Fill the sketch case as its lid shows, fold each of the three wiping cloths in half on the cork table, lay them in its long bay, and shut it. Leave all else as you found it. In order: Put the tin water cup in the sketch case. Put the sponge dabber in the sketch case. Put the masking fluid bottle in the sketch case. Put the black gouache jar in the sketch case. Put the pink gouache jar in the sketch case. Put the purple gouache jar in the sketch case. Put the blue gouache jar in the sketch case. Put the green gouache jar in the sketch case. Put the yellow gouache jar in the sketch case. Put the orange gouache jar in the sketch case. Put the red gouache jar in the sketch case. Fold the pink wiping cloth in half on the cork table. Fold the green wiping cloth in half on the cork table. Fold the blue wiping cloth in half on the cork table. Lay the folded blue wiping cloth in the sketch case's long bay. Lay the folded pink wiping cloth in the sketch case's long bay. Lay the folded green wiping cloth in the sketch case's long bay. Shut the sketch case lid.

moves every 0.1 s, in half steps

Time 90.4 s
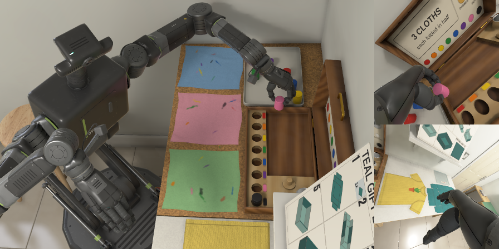C550 R427769406500600500577500436096t515488623i521606624m504606625r487607622l472604602e343760402 L550831545500600500404500528025t515473624i524433625m506434625r490458556l478458551e484792620

L460496390500510500500
L460498390500508500500
L461498391500508500500
L461496391500508500500
L461496391500508500500
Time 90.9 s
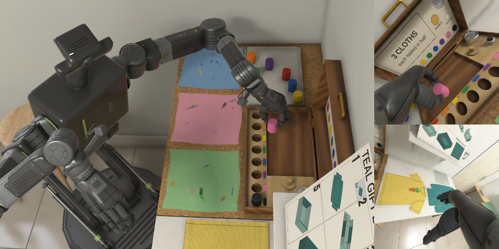C550 R427769406500600500577500436096t515488623i521606624m504606625r487607622l472604602e343760402 L541831519500600500406500534025t515473624i524433625m506434625r490458556l478458551e495798604

L461498391500508500500
L461498391500508500500e535514406
L461498391500508500500e531510405
L461498391500508500500e526508402
L461498391498508499500
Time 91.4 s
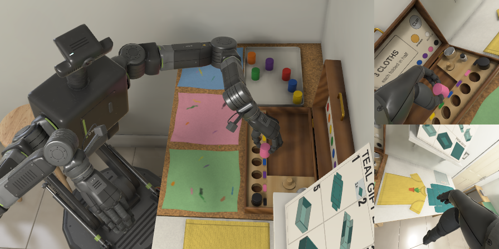C550 R427769406500600500577500436096t515488623i521606624m504606625r487607622l472604602e343760402 L532831493500600501409499541025t515473624i524433625m506434625r490458556l478458551e503802582

L463498392498508499500
L460498393498508499500
L466512406500506500500
L474532430500506500500
L486550462
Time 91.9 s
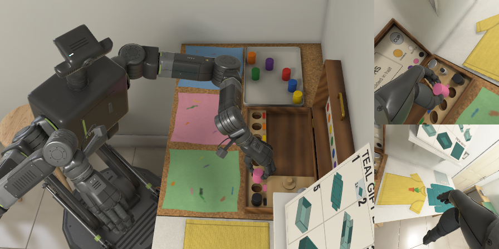C550 R427769406500600500577500436096t515488623i521606624m504606625r487607622l472604602e343760402 L525835471500600501411499545025t515473624i524433625m506434625r490458556l478458551e504805560

L494552487e495520492
L498540499
L501526503
L499512502
L499504502t502479494i498513496m500510497r500499500
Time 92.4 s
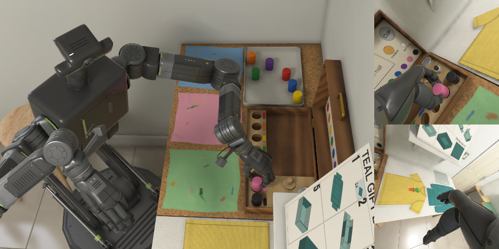C550 R427769406500600500577500436096t515488623i521606624m504606625r487607622l472604602e342760402 L525843470500600500411500546025t515473624i524433625m506434625r490458556l478458551e503808560

hold
hold
hold
hold
L499498504
hold
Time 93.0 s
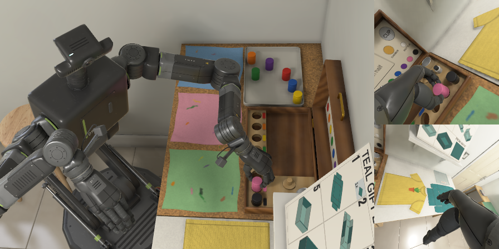C550 R427769406500600500577500436096t515488623i521606624m504606625r487607622l472604602e342760402 L525843470500600500411500546025t514474624i523433625m506434625r490457556l478458551e503808560

L499498504
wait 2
L501498503
L501500503
L501502503
L499504502
L499504502
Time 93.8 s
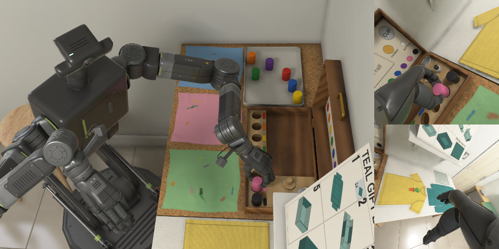C550 R427769406500600500577500436096t515488623i521606624m504606625r487607622l472604602e343760402 L525844470500600500411500546025t514474624i523433625m506434625r490457556l478458551e503809560

L499504502
L499504502
L499506502
L499508502
L499508502
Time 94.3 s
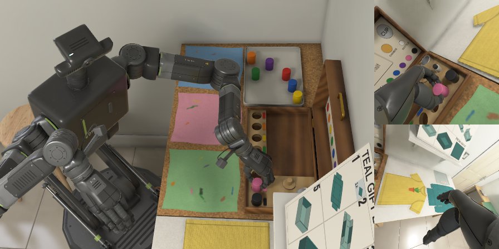C550 R427769406500600500577500436096t515488623i521606624m504606625r487607622l472604602e343760402 L525846470500600500411500546025t514474624i523433625m506434625r490457556l478458551e503809561

L499508502
L499508502
L499508502
L500506500
L499498502
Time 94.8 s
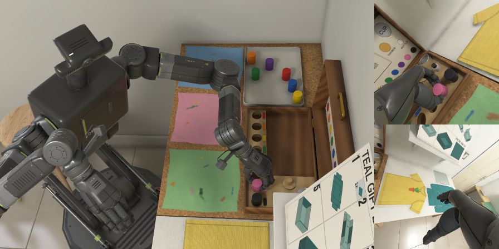C550 R427769406500600500577500436096t515488623i521606624m504606625r487607622l472604602e343760402 L525847470500600500411500546025t514474624i523434625m506435625r490457556l478458551e503810561

hold
hold
hold
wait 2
Lt501487497i499508498m500506498
L501498503t500498500i500501500m500501500
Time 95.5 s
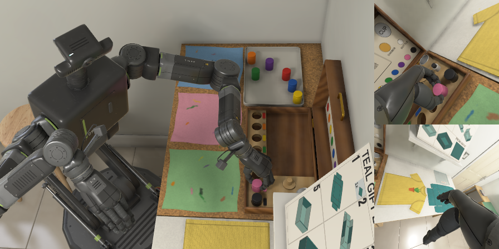C550 R427769406500600500577500436096t515488623i521606624m504606625r487607622l472604602e343760402 L525847470500600500411500546025t514474624i523434625m506435625r490457556l478458551e503810561

Lt500501500i500499500m500499500
Lt500501500i500498500m500498500
Lt500501500i500498500m500498500
Lt500502500i500497500m500497500
Lt500507500i500493500m500492500r500501502l500501502
Lr501503504l500501503
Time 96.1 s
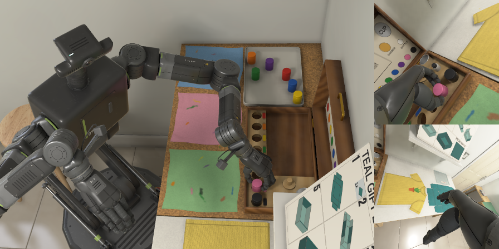C550 R427769406500600500577500436096t515488623i521606624m504606625r487607622l472604602e343760402 L525847471500600500411500546038t514480624i524427625m506428625r490458557l478459552e503810561

Lt501504500m500494500r500502506l501503504
Lr500501504l501501505
Lr500500502
Lr500500502l500500503
L500496500r500500502
L500492500r500500502l500500502
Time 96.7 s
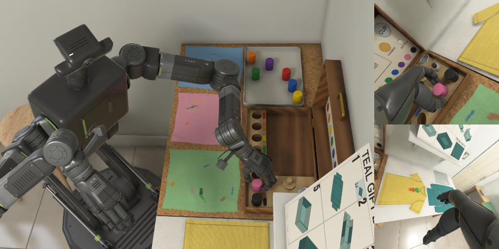C550 R427769406500600500577500436096t515488623i521606624m504606625r487607622l472604602e343760402 L525847471500600500411500546043t515483624i524425625m506424625r490460563l478461558e503810561

L499486502r500500502
L499478502r500500502
L499472502l501500501
L499468502r500500501
L499472502
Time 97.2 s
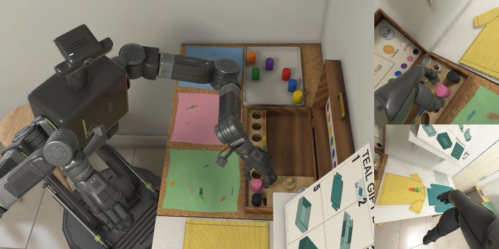C550 R427769406500600500577500436096t515488623i521606624m504606625r487607622l472604602e343760402 L525843470500600500411500546043t515483624i524425625m506424625r490460566l479461560e503809560

L497482501
hold
hold
hold
L501486506t500503500i500496500m500497500
L502472511
